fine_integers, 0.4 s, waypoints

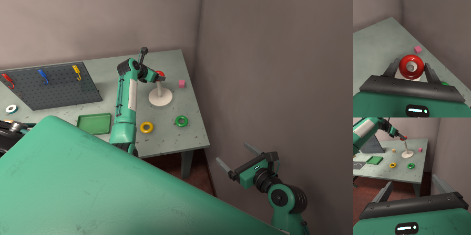R 436 -26 247, 51 72 -47, 82 -57 1, 110. L 705 439 182, 71 -17 -69, -23 -97 1, 69. Camera 117 33 866, 49 25 -84, 45 -89 0
43579,-2632,24687,-20806,-10921,-12661,11000,70465,43883,18181,27809,-3219,11979,6895

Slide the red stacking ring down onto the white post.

43574,-2636,24695,-20795,-10919,-12677,11000,70796,43573,9582,27809,-3215,11977,5895
